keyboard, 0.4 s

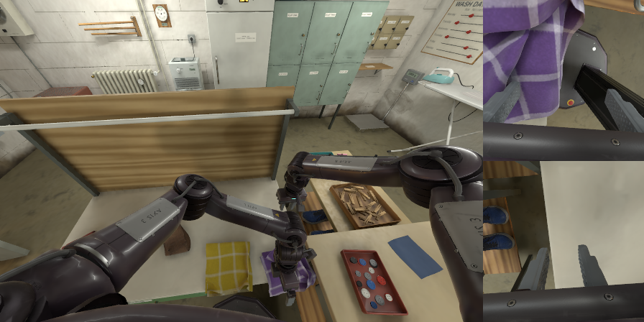R 204 665 371, 0 100 -1, -99 0 -13, 36. L 148 721 103, 4 96 -26, 13 -26 -96, 107. Base. Head 9 45. Camera 1551, 0 71 71, 100 0 0

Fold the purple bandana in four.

L> f1 s1
